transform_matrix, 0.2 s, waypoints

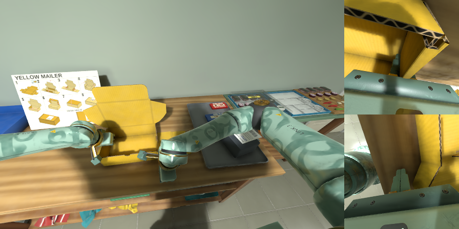R 371 -19 26, 17 19 -97, 98 -8 16, 0. L 557 218 23, 43 -4 -90, 8 100 -1, 9. Base. Head -13 42. Camera 173 -18 515, 72 -16 -68, -22 -98 0
right matrix: 0.046 0.984 0.173 0.371 0.978 -0.079 0.194 -0.019 0.205 0.161 -0.966 0.026; gripper: 0.000
left matrix: -0.900 0.080 0.427 0.557 0.070 0.997 -0.039 0.218 -0.429 -0.005 -0.903 0.023; gripper: 0.009
base: 0.000 0.000 0.000
head: -0.219 0.742

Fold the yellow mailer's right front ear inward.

right matrix: 0.046 0.984 0.174 0.388 0.977 -0.080 0.195 -0.043 0.206 0.161 -0.965 0.019; gripper: 0.025
left matrix: -0.898 0.079 0.433 0.558 0.068 0.997 -0.042 0.217 -0.435 -0.008 -0.900 0.019; gripper: 0.000
